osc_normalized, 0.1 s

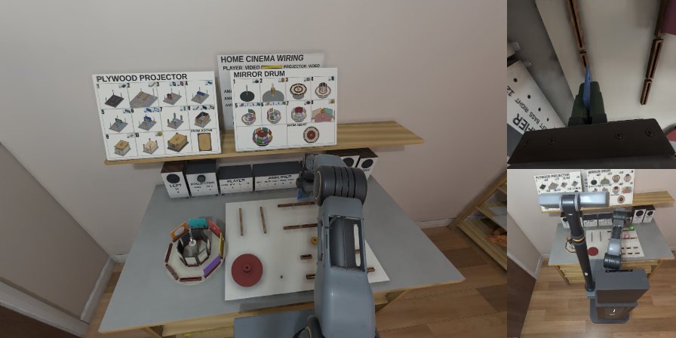R 613 -139 90, 0 0 -100, -100 -2 0, 2. Base. Head -6 39. Camera 25 158 740, 77 -8 -63, -10 -100 0

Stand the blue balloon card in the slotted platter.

[-0.021, 0.051, 0.038, 0.001, 0.007, 0.059, 1.00, 0.000, 0.000, 0.000, 0.000, 0.000]
